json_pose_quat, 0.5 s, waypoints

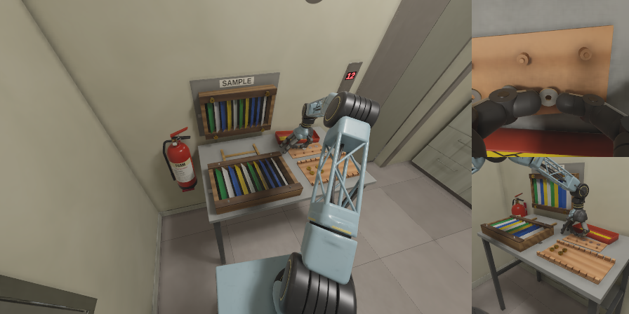R 830 -356 20, 0 1 -100, 3 100 1, 14, tips 0 -22 158, 30 105 171, 0 16 161, -30 109 169. Base. Camera 21 191 796, 71 -10 -70, -15 -99 0
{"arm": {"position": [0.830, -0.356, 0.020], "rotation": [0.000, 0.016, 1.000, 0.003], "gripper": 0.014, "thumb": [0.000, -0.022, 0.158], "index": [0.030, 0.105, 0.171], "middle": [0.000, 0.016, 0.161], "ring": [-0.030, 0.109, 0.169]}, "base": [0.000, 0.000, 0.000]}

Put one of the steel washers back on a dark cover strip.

{"arm": {"position": [0.829, -0.356, 0.082], "gripper": 0.000, "thumb": [0.000, -0.018, 0.157], "index": [0.030, 0.100, 0.173], "middle": [0.000, 0.010, 0.158], "ring": [-0.030, 0.105, 0.171]}}
